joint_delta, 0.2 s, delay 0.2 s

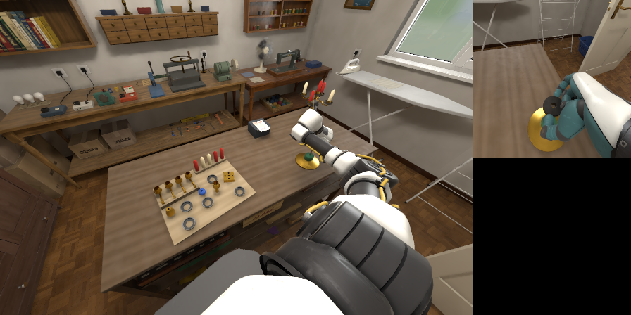R joints 0 65 73 22 -85 140, 311 -781 169, 34 -35 -87, -76 -64 -4, 22, tips 17 21 107, 17 71 108, 7 45 66, -10 42 58, -21 40 53. Torso joints 442. Base. Head -37 46. Camera 55 -56 696, 55 -42 -72, -61 -79 0

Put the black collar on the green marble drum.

R507474488463508500496t500502499i500496499m500500500r500500500l500500501 B500500500 E500500
